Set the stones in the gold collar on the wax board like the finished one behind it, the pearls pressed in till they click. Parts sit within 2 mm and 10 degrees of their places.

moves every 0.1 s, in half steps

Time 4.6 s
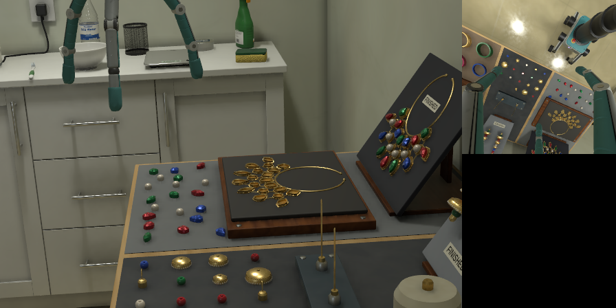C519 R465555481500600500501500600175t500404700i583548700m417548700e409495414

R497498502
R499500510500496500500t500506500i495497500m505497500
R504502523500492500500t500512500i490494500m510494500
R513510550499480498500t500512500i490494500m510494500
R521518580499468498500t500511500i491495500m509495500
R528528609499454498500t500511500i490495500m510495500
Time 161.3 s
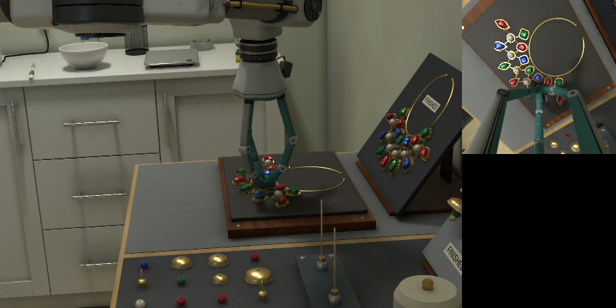C519 R508613541500600500545500411000t500496699i504503699m495503699e461524467

Rm509494496
hold
Rm509494497
hold
hold
R497504499
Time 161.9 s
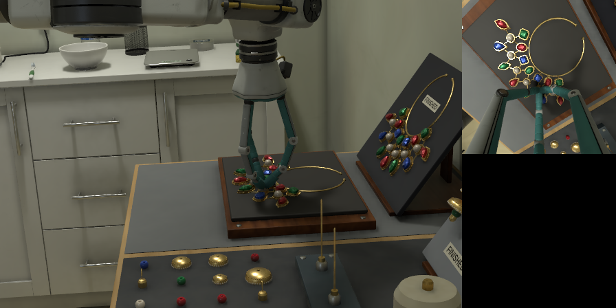C519 R508613541500600500545500410000t500496699i504504699m495503699e461524467

R498490501
R495482507
R489476518t500508498
R481480534t500509497i489493495m511493495
R478490545t500510497i487492495m512493495
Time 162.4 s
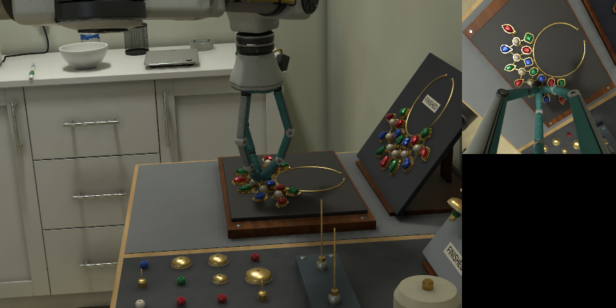C519 R507610543500600500544500410000t500496699i505504699m495503699e461523468

R482504541t500511496i486491494m514492494
R488512528t500512495i485490493m515491493
R494518513t500513495i483489492m516490492
R496520505t500514494i482489491m518489491
R497520502t500507498i491494497m508495497
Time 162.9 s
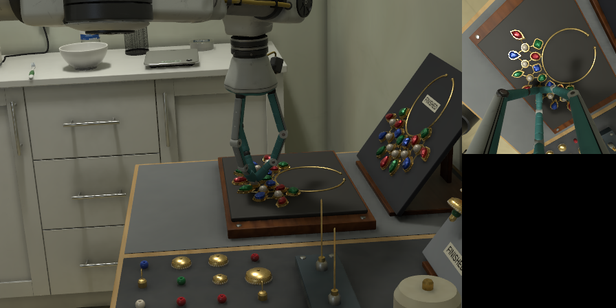C519 R505612549500600500545500410000t500496699i504503699m495503699e463524472

R498520501t500504499i495496498m505497498
Rt500507498i491494497m509494497
Ri491493496
hold
hold
R497504499
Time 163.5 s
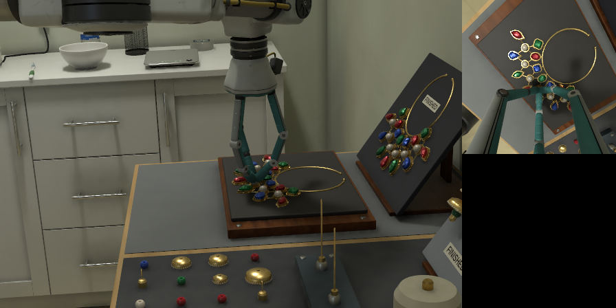C519 R505613549500600500545500410000t500496699i504504699m495503699e463525472

R498490501
R498482508
R497476518t500508497i490493496m510494496
R494480538t500510496i488493495m511493495e508490526
R494490550t500511496i487492494m513492494e511492540
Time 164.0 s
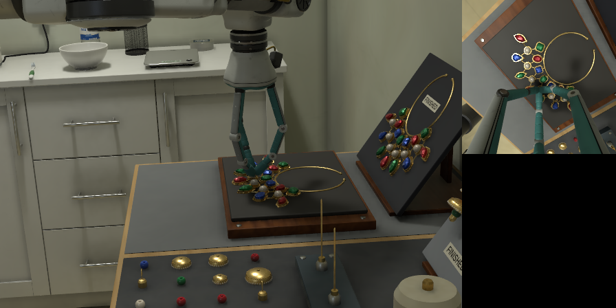C519 R504610552500600500544500410000t500496699i504503699m495503700e463523474

R495504544t500512495i486491493m514492493
R498512529t500513495i484490493m515491493
R498520513i483489492m516490492
R498522504t500514494i482489491m518489491
R498520501t500507497i491494496m508495496
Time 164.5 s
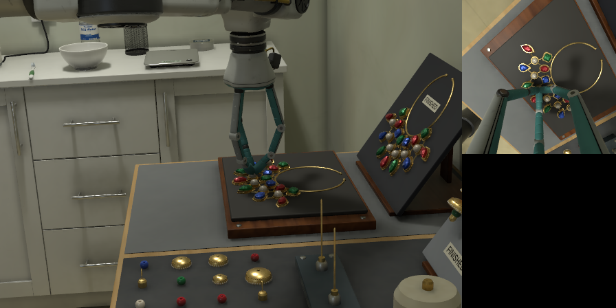C519 R504612557500600500545500410000t500496699i504503699m496503699e465524479

R498520501
Rt500507498
Rm509494497
hold
hold
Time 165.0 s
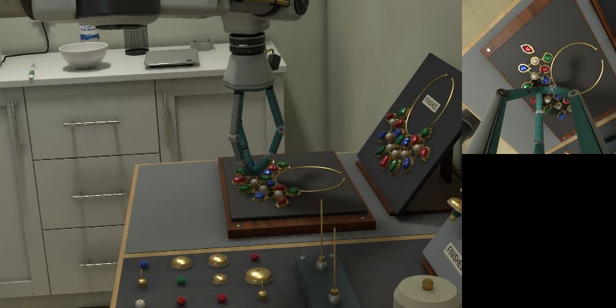C519 R504613558500600500544500410000t500496699i504504699m495503699e465524479

R497504499
R498490501
R500482507
R502476520
R507480535t500509497i489493496m511493496
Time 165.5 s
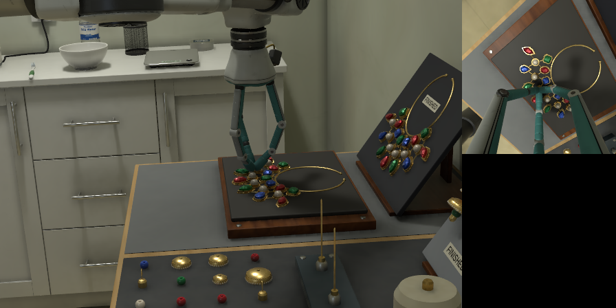C519 R505610559500600500544500410000t500496699i504504699m495503699e465523480

R509490548t500510497i487492495m512493495
R511504542t500511496i486491494m514492494
R505512529t500512495i485490493m515491493
R501518513t500513494i484489492m516490492
R499522505t500514494i482489491m518489491
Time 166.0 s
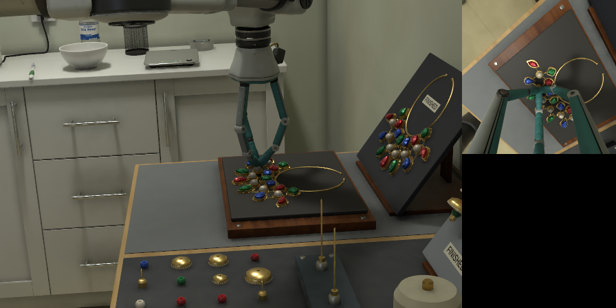C519 R506612566500600500545500410000t500496699i504504700m495503699e466524487

R498520501t500507498i492494496m508495496
R498520501t500507498i491494496m509494496
hold
R500518500
hold
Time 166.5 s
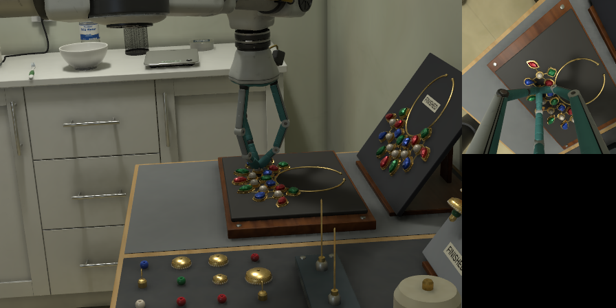C519 R506613566500600500544500410000t500496699i504504699m495504699e466525488

hold
R499504498
R498492501
R504482507
R509476516
R517480529t500509497i489493496m510493496
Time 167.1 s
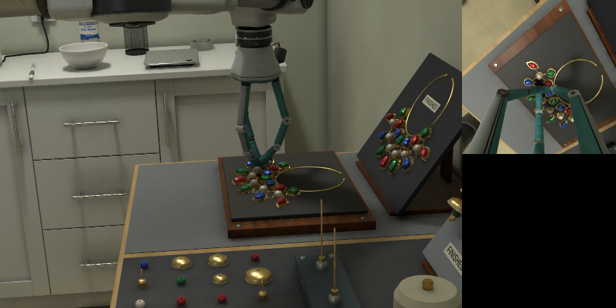C519 R507611567500600500544500410000t500496699i504504699m495503699e467524489

R523490540t500510496i488492495m512493495
R521504536t500511496i487491494m513492494
R514512524t500512495i485490493m515491493
R506518510t500513495i484489493m516490493
R502520503t500514495i483489492m517490492
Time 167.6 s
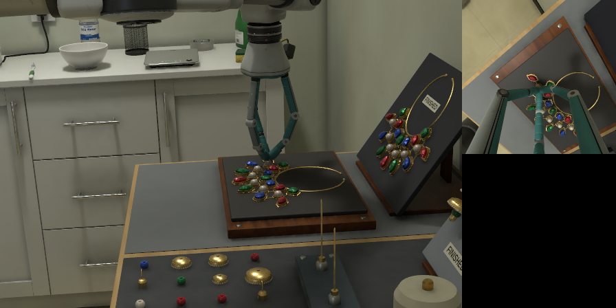C519 R511611572500600500544500410000t500496699i504504700m495503699e467526496

R498520501t500506498i492494497m508495497
R497520499t500507497i491493496m509494496
R497520499
hold
R498518501t500508498
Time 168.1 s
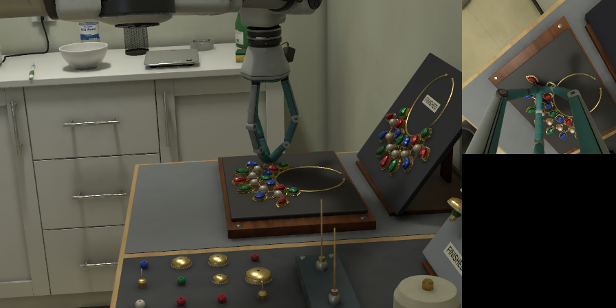C519 R511613573500600500544500410000t500496699i504504699m495503699e467526496

hold
hold
R497504499t500507498i492494497m509495497
R497490499t500497499i501499499m500500499
R496472498498502501500t500477501i518509501m482510501
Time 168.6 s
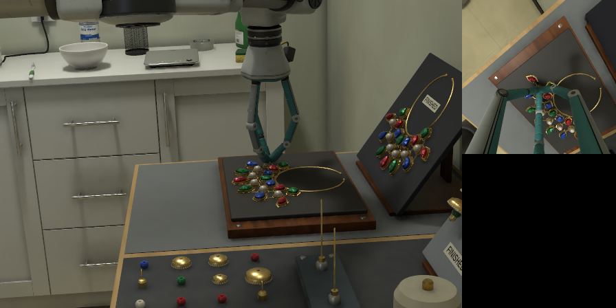C519 R511613573500600500545500411000t500495699i505504699m495504699e467526496

R490450494500508500500t500469501i530516501m471516501
R475430484500522500500t500470501i528516501m473515501
R458424471500538500500t500484499i516509499
R443422457500556500500e486446436
R432422449500570500500
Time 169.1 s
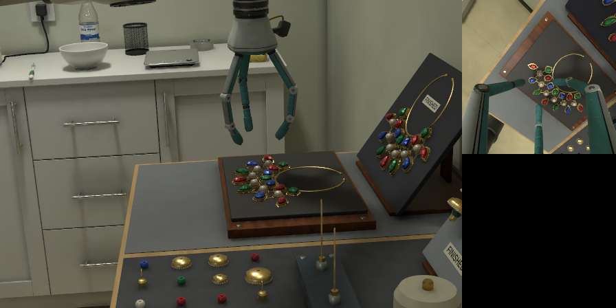C519 R505598567500600500521500402069t500459699i536521699m465520700e466518489

R423426443500578500500
R420434442501578502500
R424446444499576503500
R432458449499570503500
R449472463498554501500
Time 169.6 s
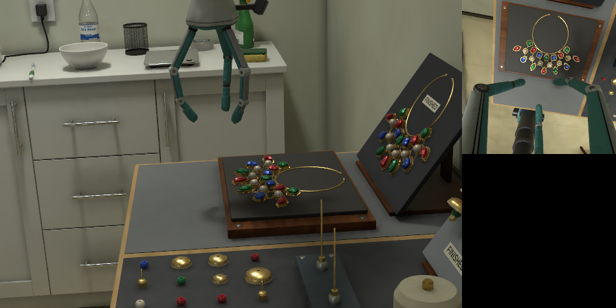C519 R489586555501600500467501406070t500459699i536521699m464520700e460508472

R463482475498536501500
R480490489499520503500
hold
hold
hold
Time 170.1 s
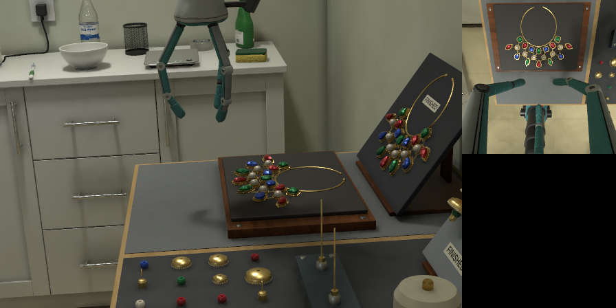C519 R486584552500600500455500411070t500459699i536521699m464520700e458506468

hold
hold
hold
hold
hold
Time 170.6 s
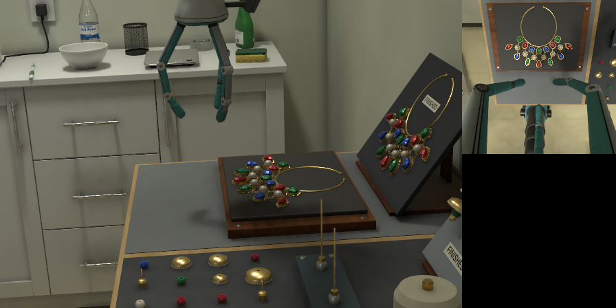C519 R486584552499600500455500411070t500459699i536521699m464520700e458506468

hold
hold
hold
hold
hold
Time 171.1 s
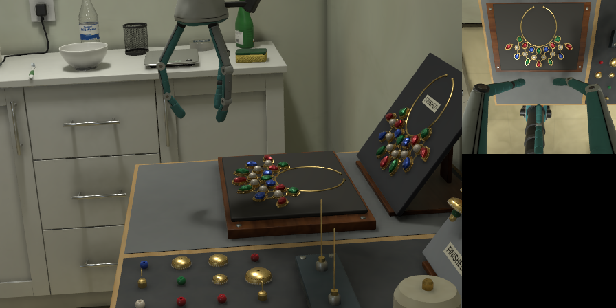C519 R486584552499600500455500411070t500459699i536521699m464520700e458506468

done
